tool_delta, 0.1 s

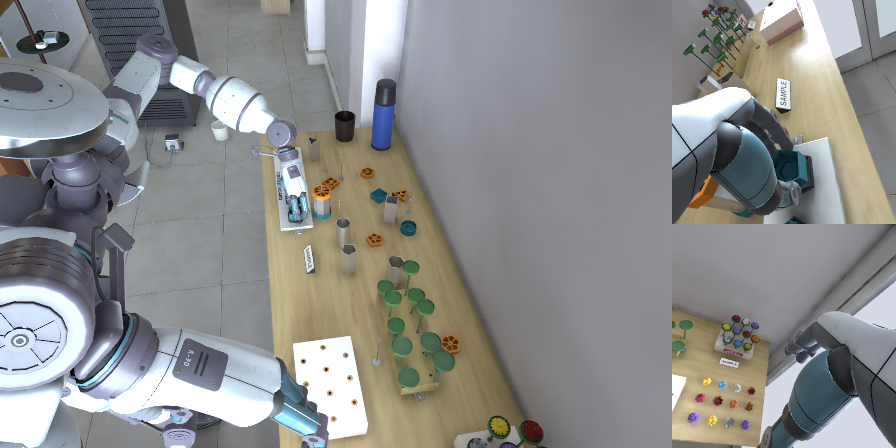R -93 485 177, 0 100 0, 99 0 -12, 119, tips 21 -14 152, 30 130 154, 6 130 155. L -130 1036 1060, 2 100 0, -45 1 89, 40, tips 21 -27 153, 34 -87 154, 9 -88 154. Base. Camera 1931, 0 72 69, 100 0 0

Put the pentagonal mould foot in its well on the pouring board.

R500500500t500500500i500500500 L500500505500500500485t501487498i499508498m500506498 B500500500
